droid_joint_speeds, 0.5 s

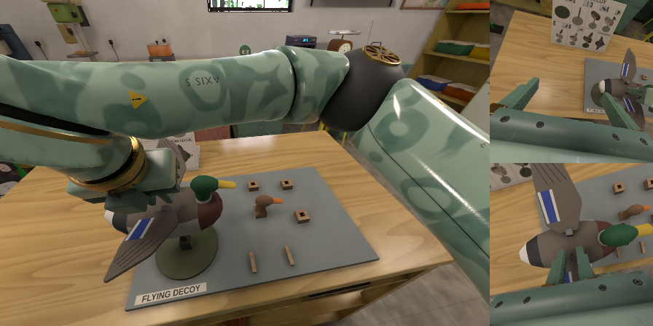R joints 119 -7 -84 98 -137 122 62, 416 105 237, 39 -2 -92, 1 -100 2, 19. L joints 72 118 -15 135 -87 86 5, 351 369 376, 66 -9 -75, -8 -100 5, 110. Torso joints 242. Base. Head -9 40. Camera 192 -13 486, 76 -12 -64, -16 -99 0

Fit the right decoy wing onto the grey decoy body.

[0.41, -0.03, 0.23, -0.16, 0.27, 0.22, -0.19, 0.36, 0.00, 0.00, 0.00, 0.00, 0.00, 0.00, 0.00, 0.00, 0.000, 0.000, 0.000, 0.000, 0.00, 0.00]
